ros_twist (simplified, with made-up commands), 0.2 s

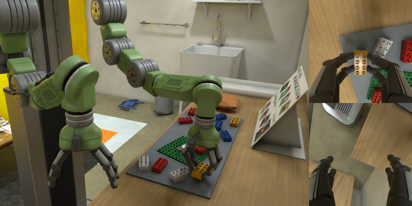R 432 -283 927, 0 0 -100, 82 57 0, 126, tips 18 -74 147, 18 74 147, -18 74 147, -18 -74 147. L 599 34 848, 1 0 -100, -100 3 -1, 25, tips 18 21 146, 18 -20 146, -18 -20 146, -18 21 146. Base. Camera 880 -659 1333, -52 78 -35, 83 56 2

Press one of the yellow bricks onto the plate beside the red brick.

right_twist: {linear: {x: 0.000, y: 0.000, z: 0.000}, angular: {x: 0.00, y: 0.00, z: 0.00}}
right_gripper: {position: 0.126}
right_thumb: {thumb_x: 0.000, thumb_y: 0.000, thumb_z: 0.000}
right_index: {index_x: 0.000, index_y: 0.000, index_z: 0.000}
right_middle: {middle_x: 0.000, middle_y: 0.000, middle_z: 0.000}
right_ring: {ring_x: 0.000, ring_y: 0.000, ring_z: 0.000}
left_twist: {linear: {x: -0.079, y: 0.093, z: 0.075}, angular: {x: 0.00, y: -0.01, z: -0.16}}
left_gripper: {position: 0.011}
left_thumb: {thumb_x: 0.000, thumb_y: 0.000, thumb_z: 0.000}
left_index: {index_x: 0.000, index_y: 0.000, index_z: 0.000}
left_middle: {middle_x: 0.000, middle_y: 0.000, middle_z: 0.000}
left_ring: {ring_x: 0.000, ring_y: 0.000, ring_z: 0.000}
cmd_vel: {linear: {x: 0.000, y: 0.000}, angular: {z: 0.00}}
